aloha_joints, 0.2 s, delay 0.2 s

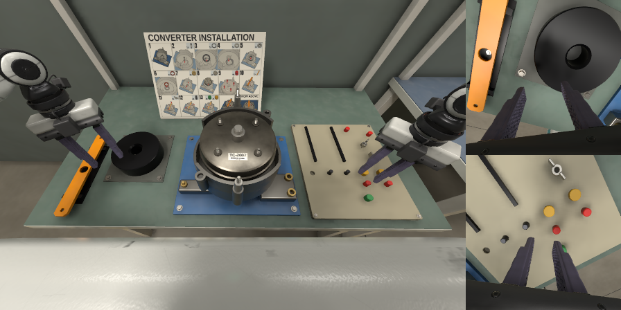R joints 71 82 -80 112 87 -83 72, 363 -400 70, -5 5 -100, -67 -75 0, 32. L joints 65 67 -68 97 90 -96 57, 410 376 83, -16 -9 -98, 48 -88 0, 61. Torso joints 339. Base. Head 0 57. Camera 140 0 520, 54 0 -84, 0 -100 0
[1.143, 1.177, -1.187, 1.689, 1.568, -1.677, 0.992, 0.47, 1.231, 1.433, -1.402, 1.963, 1.527, -1.452, 1.256, 0.25, 0.339, 0.000, 0.000, 0.000, -0.002, 1.000]

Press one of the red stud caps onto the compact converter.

[1.095, 1.289, -1.185, 1.667, 1.484, -1.585, 0.577, 0.47, 1.174, 1.484, -1.433, 1.967, 1.439, -1.350, 1.135, 0.25, 0.339, 0.000, 0.000, 0.000, 0.000, 0.999]
